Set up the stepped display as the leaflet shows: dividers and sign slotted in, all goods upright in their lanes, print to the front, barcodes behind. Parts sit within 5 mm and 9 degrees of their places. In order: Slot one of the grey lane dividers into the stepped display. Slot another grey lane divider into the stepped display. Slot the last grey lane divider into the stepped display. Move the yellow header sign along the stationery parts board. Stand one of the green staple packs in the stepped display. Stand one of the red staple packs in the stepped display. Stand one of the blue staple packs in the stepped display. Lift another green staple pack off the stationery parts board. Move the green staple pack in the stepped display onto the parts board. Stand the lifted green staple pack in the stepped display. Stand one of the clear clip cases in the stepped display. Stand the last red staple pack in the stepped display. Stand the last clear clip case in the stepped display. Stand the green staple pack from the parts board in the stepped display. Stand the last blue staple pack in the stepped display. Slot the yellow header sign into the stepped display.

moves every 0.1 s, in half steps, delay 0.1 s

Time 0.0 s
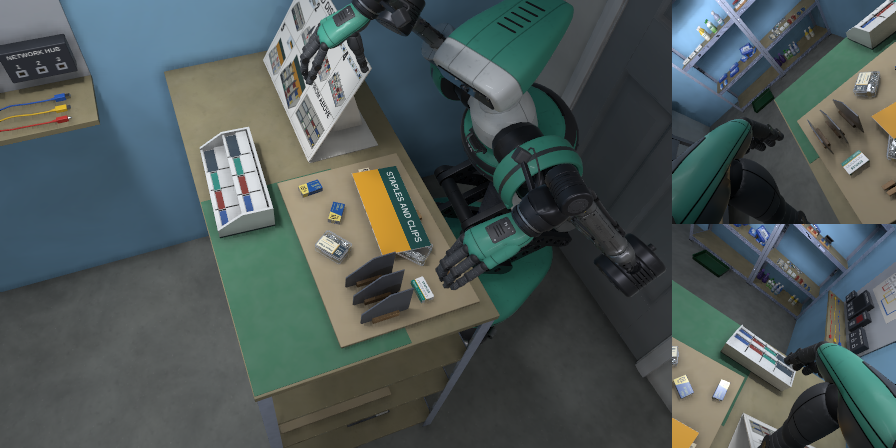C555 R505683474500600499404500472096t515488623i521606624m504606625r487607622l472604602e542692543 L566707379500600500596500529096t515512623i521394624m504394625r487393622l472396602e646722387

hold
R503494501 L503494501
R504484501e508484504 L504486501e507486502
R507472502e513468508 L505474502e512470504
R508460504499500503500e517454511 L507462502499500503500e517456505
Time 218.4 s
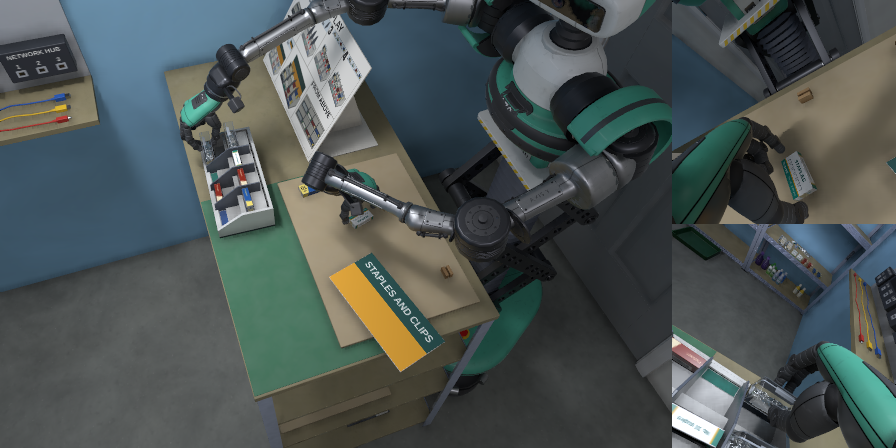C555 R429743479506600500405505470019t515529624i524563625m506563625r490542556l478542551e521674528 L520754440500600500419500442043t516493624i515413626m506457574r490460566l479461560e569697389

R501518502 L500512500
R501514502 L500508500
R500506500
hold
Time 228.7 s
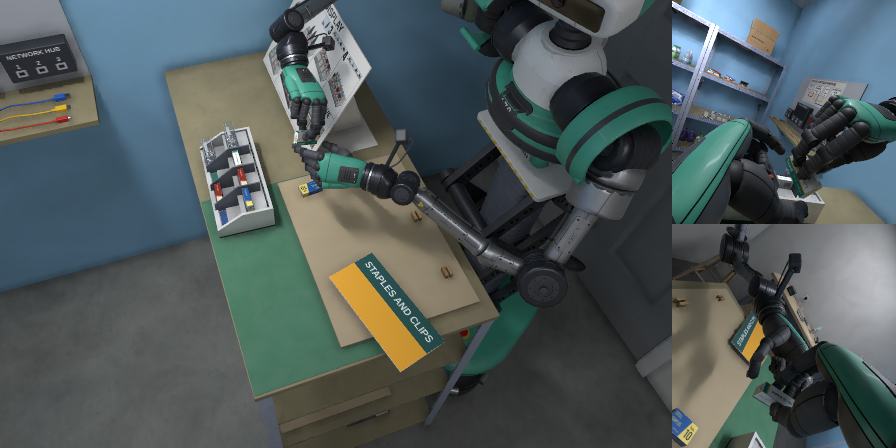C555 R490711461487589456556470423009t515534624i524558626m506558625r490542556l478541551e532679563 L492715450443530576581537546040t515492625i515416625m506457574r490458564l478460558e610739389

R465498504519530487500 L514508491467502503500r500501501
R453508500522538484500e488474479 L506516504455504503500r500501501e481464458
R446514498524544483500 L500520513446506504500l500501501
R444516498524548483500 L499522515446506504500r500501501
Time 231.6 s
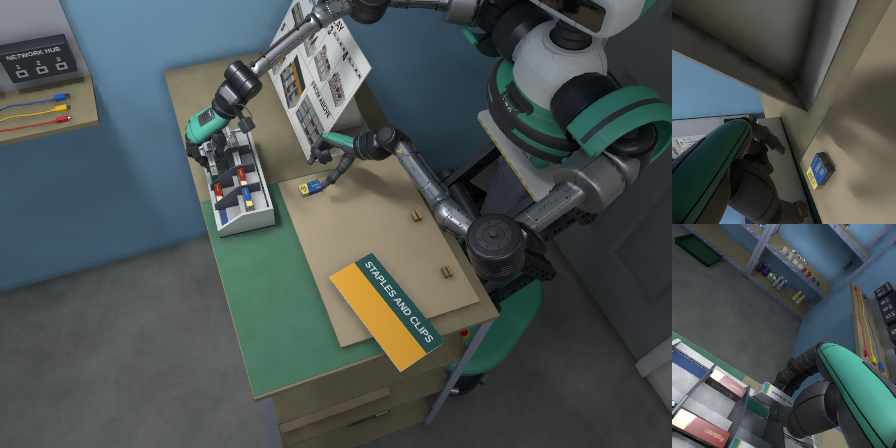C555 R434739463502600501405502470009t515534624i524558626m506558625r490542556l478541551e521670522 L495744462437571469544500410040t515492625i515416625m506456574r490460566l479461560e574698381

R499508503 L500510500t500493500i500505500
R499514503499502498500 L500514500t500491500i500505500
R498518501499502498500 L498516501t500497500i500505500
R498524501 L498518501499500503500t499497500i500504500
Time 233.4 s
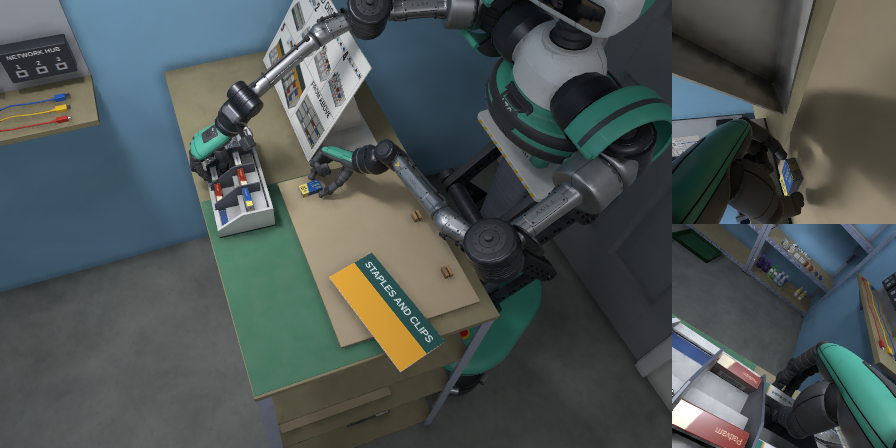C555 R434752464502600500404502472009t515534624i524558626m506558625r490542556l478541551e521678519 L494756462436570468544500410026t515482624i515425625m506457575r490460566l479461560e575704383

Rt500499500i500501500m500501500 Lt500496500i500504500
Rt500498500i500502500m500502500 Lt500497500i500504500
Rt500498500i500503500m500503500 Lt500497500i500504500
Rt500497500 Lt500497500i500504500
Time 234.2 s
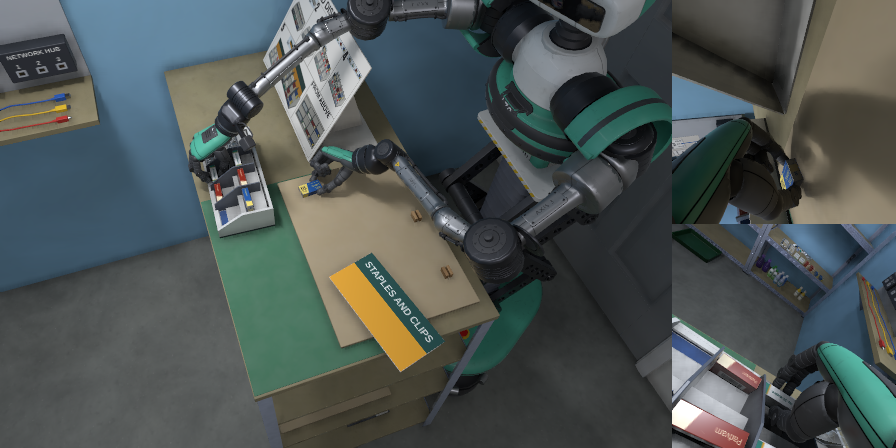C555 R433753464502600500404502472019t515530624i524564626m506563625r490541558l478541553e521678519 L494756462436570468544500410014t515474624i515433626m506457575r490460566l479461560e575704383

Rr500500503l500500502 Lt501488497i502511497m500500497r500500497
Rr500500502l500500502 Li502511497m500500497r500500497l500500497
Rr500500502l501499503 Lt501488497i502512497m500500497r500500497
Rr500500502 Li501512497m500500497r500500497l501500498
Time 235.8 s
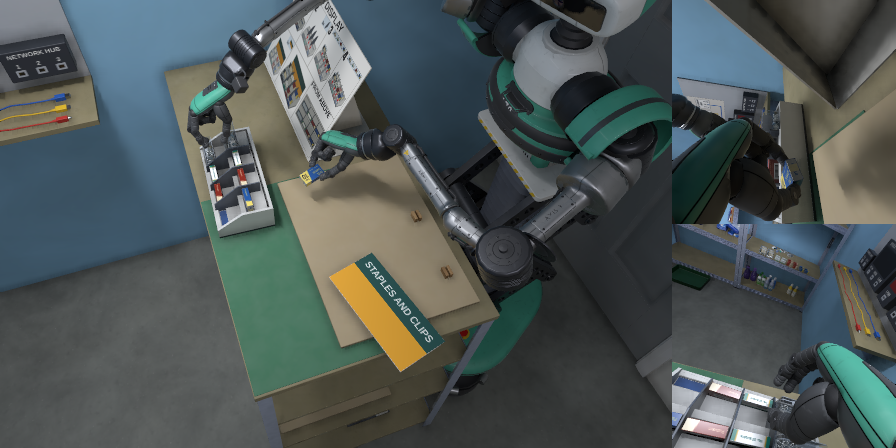C555 R438725469509596473401506490025t515527624i524567626m506567625r490540566l479538560e524663538 L495737458442578475562522425013t515473624i515434625m507455563r490458557l479459552e579703377

R531474515457530475500 L499462485544470504500
R534482513458528472500e517502555 L499462485546472505500
R534480511460528472500 L499462485546472505500
R535480509462528471500 L500464487546472505500
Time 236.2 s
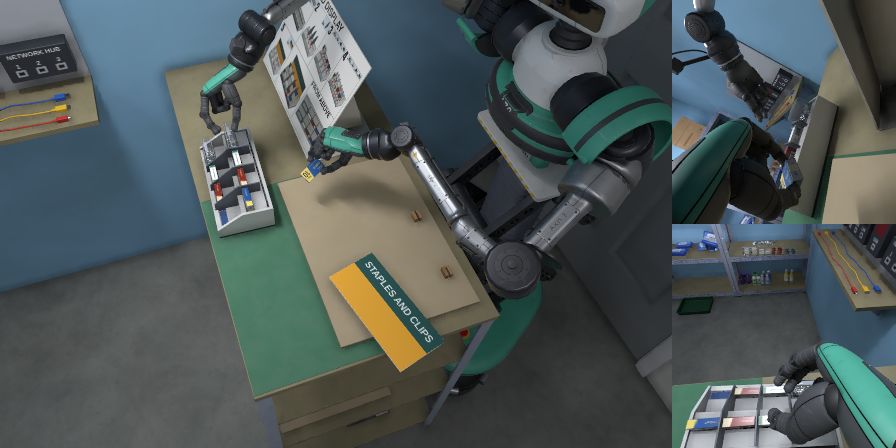C555 R445719471515581443403523507025t515527624i524567626m506567625r490540566l479538560e527663551 L495729455444582489576545452013t515473624i515434625m507455563r490458556l478458551e584709375

R537482508463528468500 L499466490547474507500
R536482506463528468500 L499464490549476506500
R534482507463526467500 L499464492549478508500e520534508
R536484504465524466500e519508536 L497464492549478508500
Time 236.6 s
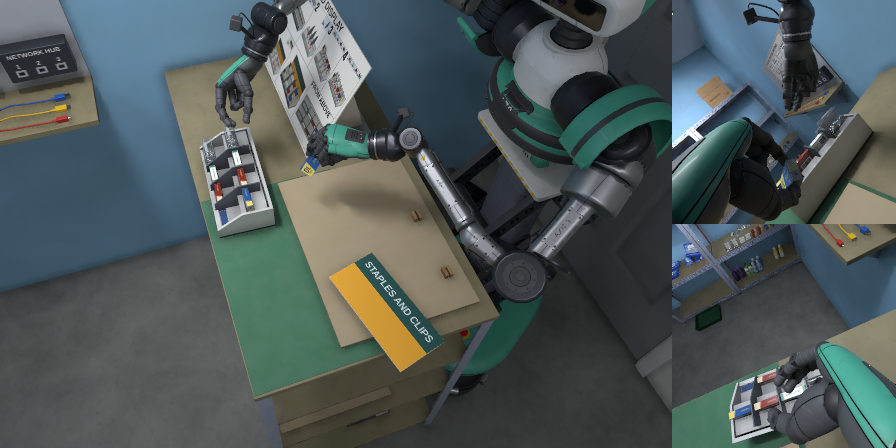C555 R453714472515558420413547518025t515527624i524567626m506567625r490540566l479538560e532664561 L494722452442581507580559486013t515473624i515434625m507455563r490458556l478458551e590717376

R537484504468524463500e521504529 L496464495549480508500
R538480499468524463500e521502531 L497464497550482510500
R540486501469524460500 L499468496551482512500
R540482499469522460500 L497464499551484512500
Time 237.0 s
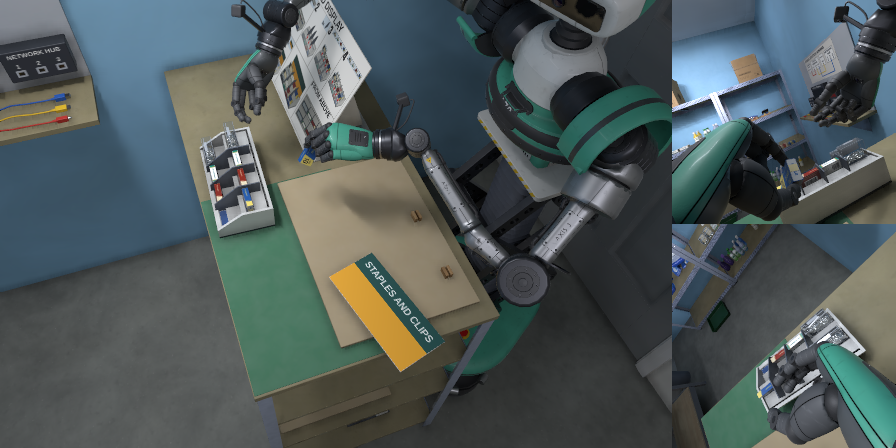C555 R461709471509530405436575517025t515527624i524567626m506567625r490540566l479538560e538666570 L493713451433568529574562525013t515473624i515434625m507455563r490458556l478458551e595726381

R539482497471520459500 L496466501551486512500
R539482497472520457500 L494466502551488514500e519538542
R541482496472520457500 L494468502551488514500e518536545
R542482494474518456500 L495468504551490514500e517534549
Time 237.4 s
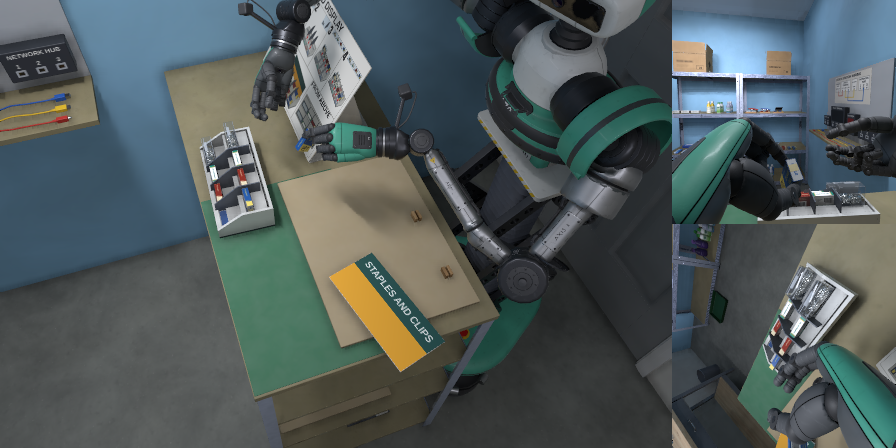C555 R468705471500510401460591509025t515527624i524567626m506567625r490540566l479538560e541668574 L492707452425551542566555551013t515473624i515434625m507455563r490458556l478458551e598733388

R542482492475518454500 L495468504552492515500e517534555
R542480492477516453500 L496468506552494515500e514528552
R542480492477514453500 L496470506552494515500e504516537
R542476492476514451500 L493470505553496517500e495504521
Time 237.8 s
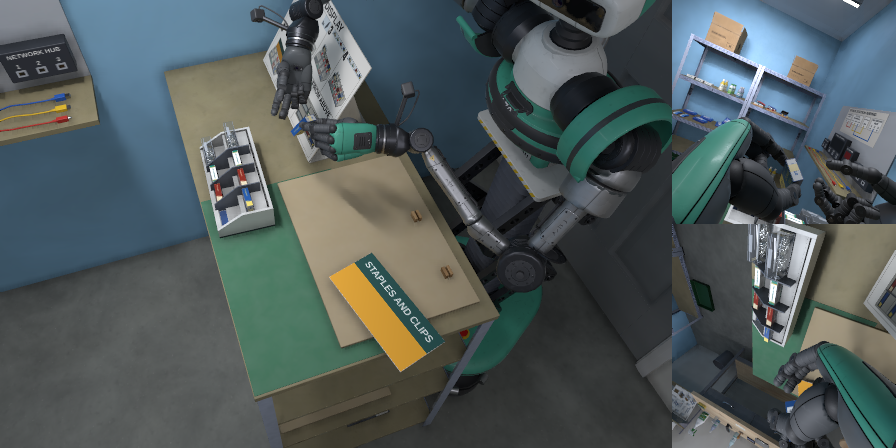C555 R476700469486494401493600495025t515527624i524567626m506567625r490540566l479538560e545669578 L491699453418524552557538573013t515473624i515434625m507455563r490458556l478458551e601739398

R542474492478514450500 L492470503551498518500e497506527
R538474495481512452500 L496470499551498518500e505514543
R535474498484510455500 L497470499546500517500
R528478501487506464500 L497478499536500513500
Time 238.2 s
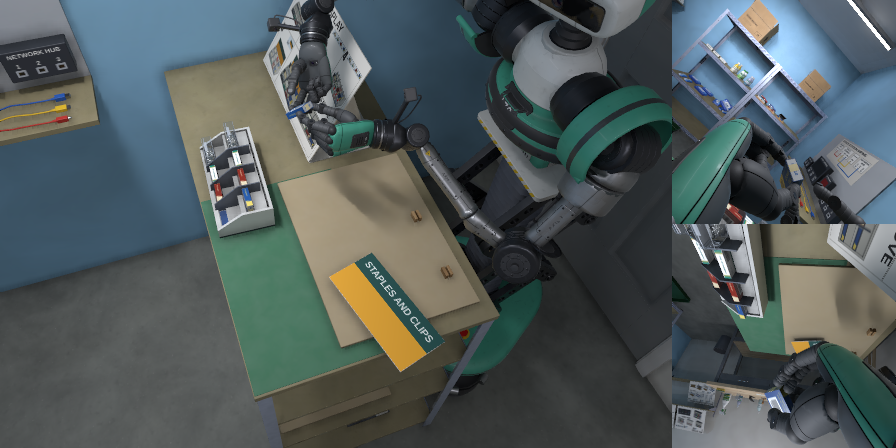C555 R484695468472486405527594478025t515527624i524567626m506567625r490540566l479538560e548670581 L489692453415493553551515585013t515473624i515434625m507455563r490458556l478458551e601741405

R519484500492504477500 L499486498524500508500
R507492502496502489500 L499492498512500504500
R502496499
hold
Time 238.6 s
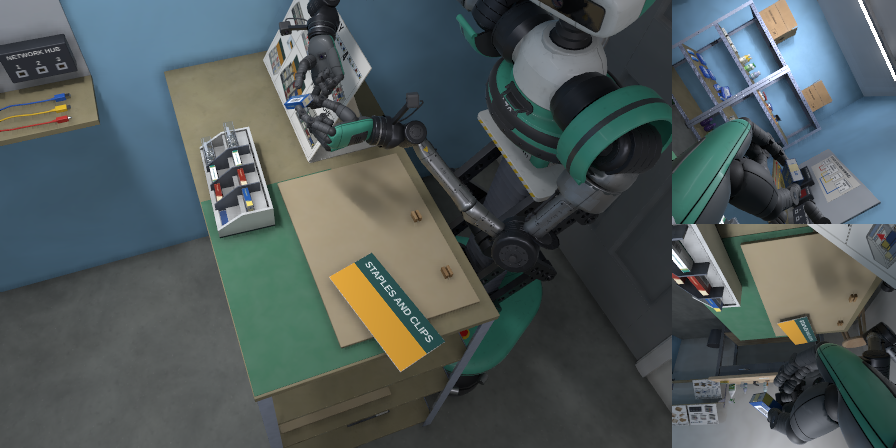C555 R488691468465487407544585471025t515527624i524567626m506567625r490540566l479538560e550670583 L489688453416477550551503586013t515473624i515434625m507455563r490458556l478458551e602743412

hold
R497494492499500498500
R497488484
R493488479499500498500
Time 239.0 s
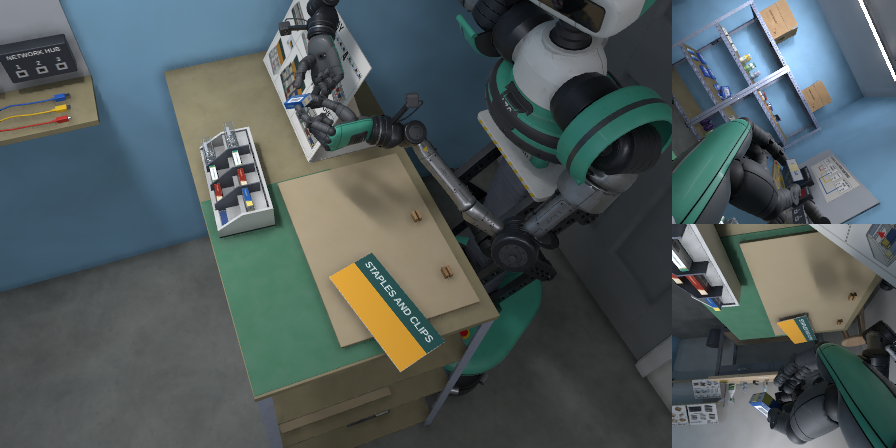C555 R488691468465487407544585471025t515527624i524567626m506567625r490540566l479538560e550670582 L489688453416477550551502586013t515473624i515434625m507455563r490458556l478458551e602743412

R491492475
R492496477
R495498485
R497498492
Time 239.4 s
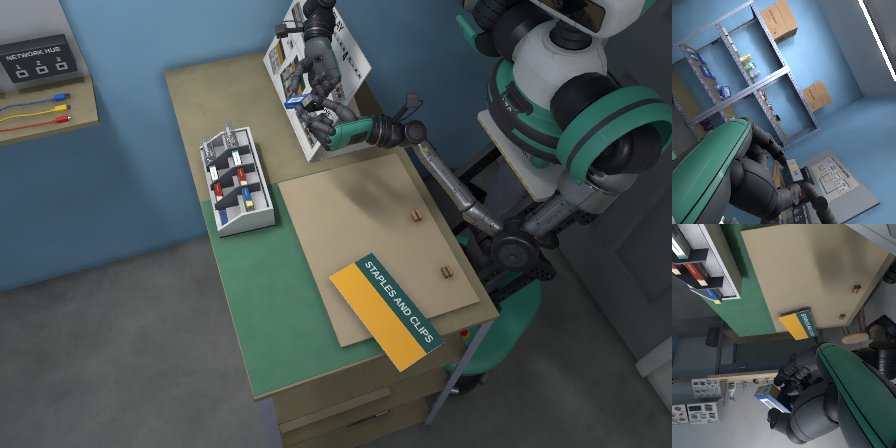C555 R486689463465487407545584471025t515527624i524567626m506567625r490540566l479538560e546668579 L489688453416477550551502586013t515473624i515434625m507455563r490458556l478458551e602743412

R499498498
hold
hold
Rt500503500i500496499m500497500
Rt500505500i500494499m500495500
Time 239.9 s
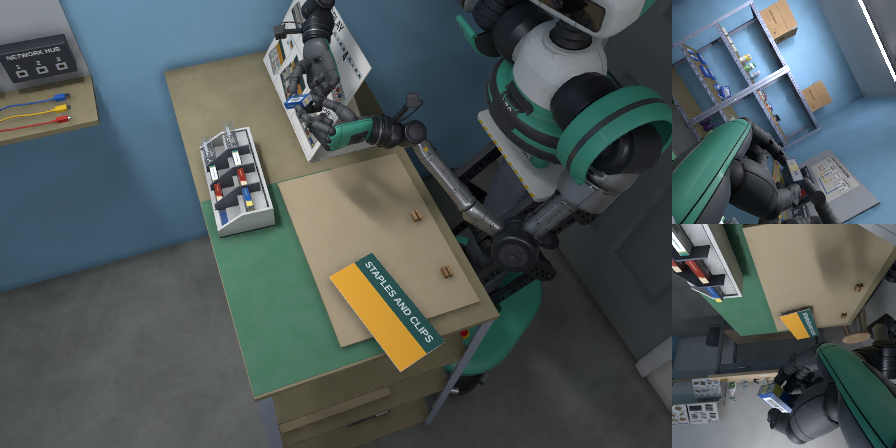C555 R486689462465487407545584471025t515527624i524567626m506567625r490540566l479538560e546668579 L489688453416477550551503586013t515473624i515434625m507455563r490458556l478458551e602743412

Ri500494500m500495500
Rt500504500m500495500
Rt500503500i500496500m500495500
Rt500503500i500494500m500495500
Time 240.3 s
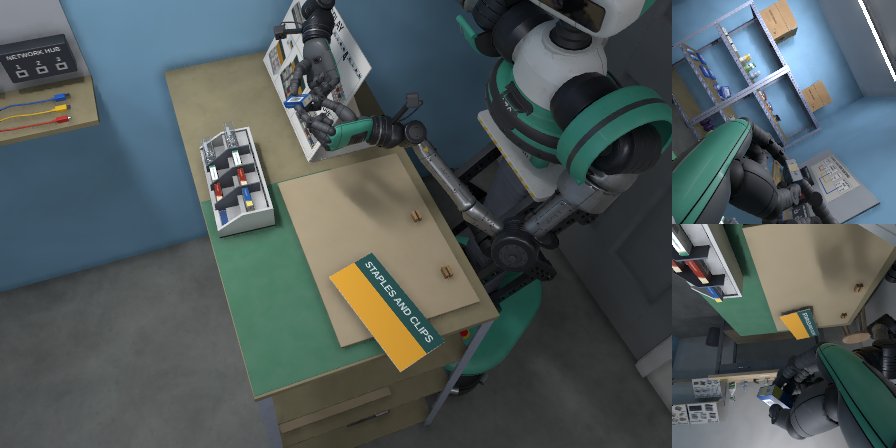C555 R486689462465487407545584471014t515532624i524561626m506561626r490540566l479538560e546668579 L489688453416477550551503586013t515473624i515434625m507455563r490458556l478458551e602743412

Rt500504500m500500499
Rt500501500i499499500m500498499
Rt501507498i499498498m500496498r500500499l500501499
Rt502511496i499495497m500493497r500500497l501500497
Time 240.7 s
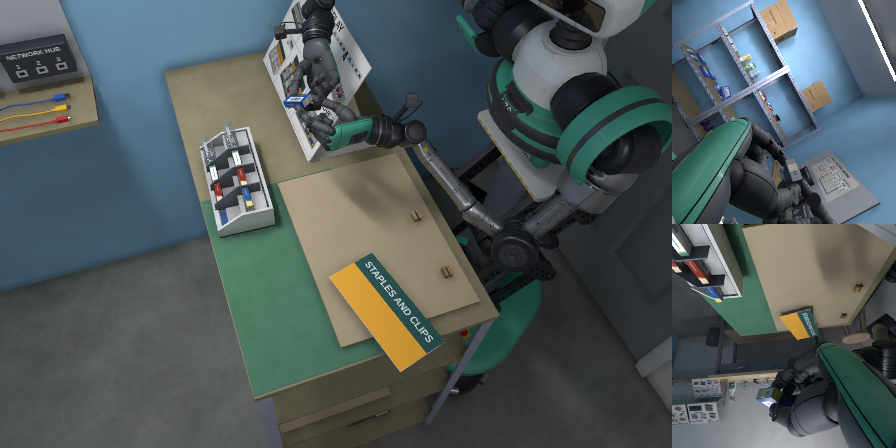C555 R486689462465487407545584471011t515533625i524558626m506560625r490540566l479539560e546668579 L489688453416477550551503586013t516473624i515434625m507455563r490458556l478458551e602743412

Rt502512496i499494498m499493497l501500497
Ri499493498m499492497r500500497l501501497
Rr500500497l501500497
Rr500500497l500500498
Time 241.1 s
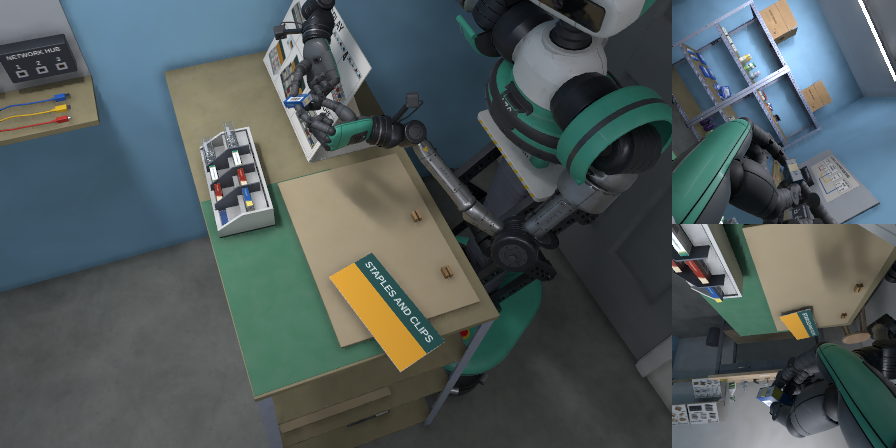C555 R486689462465487407545584471009t515535624i524558625m506559625r490540562l479539556e546668579 L489688453416477550551503586013t516473624i515434625m507455563r490458556l478458551e602743412

Rr500500497l500500498
Lt500489497i502513496r500499500
Rm500493498r500501497l500501498 B500503500
B500505500
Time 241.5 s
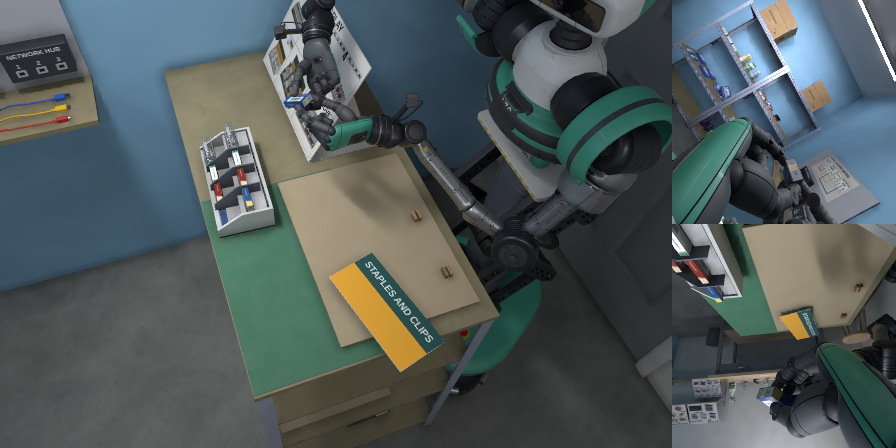C555 R486689462465487407545584471009t515534624i524558625m506559625r490540559l479539553e546668579 L489688453416477550551503586013t516473624i515434625m507455563r490457556l478458551e602743412

B500505500
Rr500501499l500501499 L503500497
hold
B500502500
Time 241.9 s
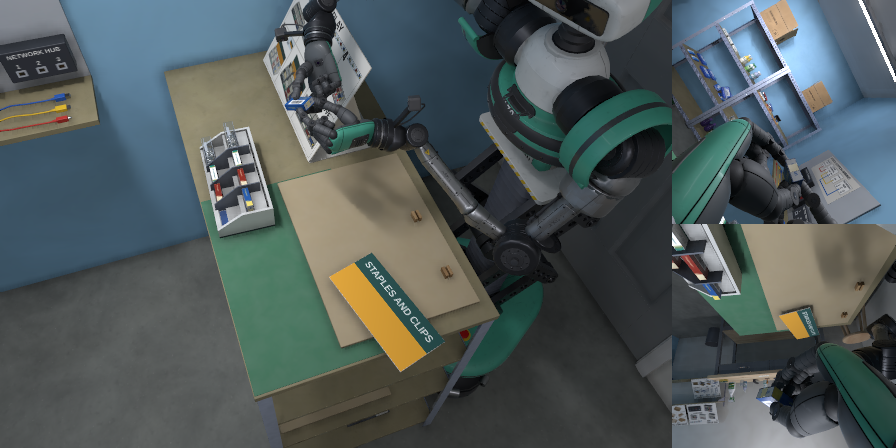C555 R487689460465487407545585471009t515534624i524558625m507559626r490541557l478541552e546668577 L490688450416477550551502586013t516473624i515435625m507455563r490457556l478458551e603743410

Rt501511496m499493497r499501499l500501499 B500503500
B500504500
B500505500
B500506500
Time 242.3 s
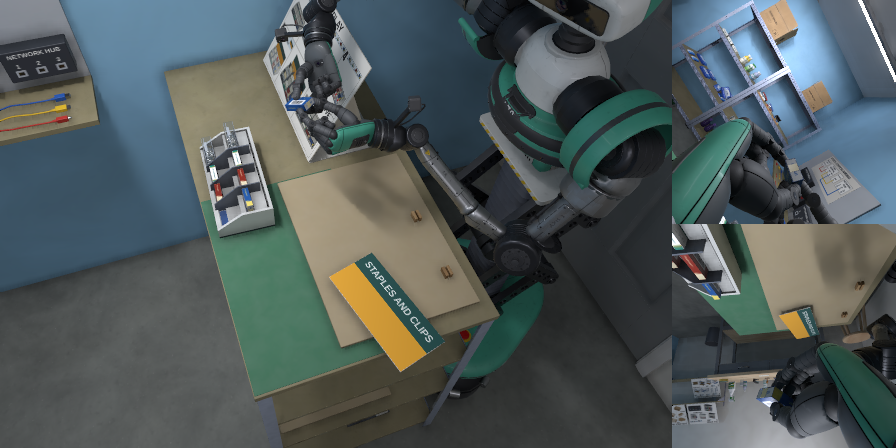C555 R487689459465487407545584471009t515534624i524558625m506559626r490542556l478542551e546668576 L490688450416477550551503586013t516473624i515435625m507455563r490457556l478458551e603743410

B500506500
B500507500
B500508500
B500509500
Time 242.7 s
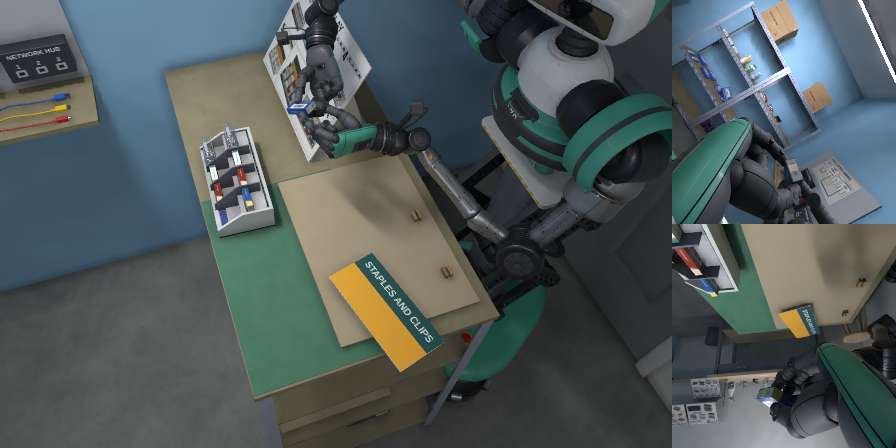C555 R488689457465487407545584471009t515534624i524558625m506559626r490542556l478542551e547668574 L491688447416477550551503586013t516473624i515435625m507455563r490457556l478458551e604743407

B500509500
B500509500
B500510500
B500511500
